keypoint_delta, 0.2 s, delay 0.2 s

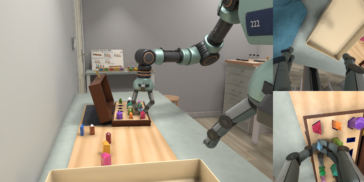R 25 293 947, -4 100 1, -100 -4 0, 5, tips 0 -12 145, 12 11 146, -12 11 146. L 161 159 255, -4 97 26, -64 -22 74, 126, tips 0 75 145, 12 -74 147, -12 -74 147. Base. Camera 348, 0 21 98, 100 0 0

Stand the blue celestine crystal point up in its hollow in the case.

R500500500496500500505500500t500500500i500501500m500501500 L500500500 B500500500
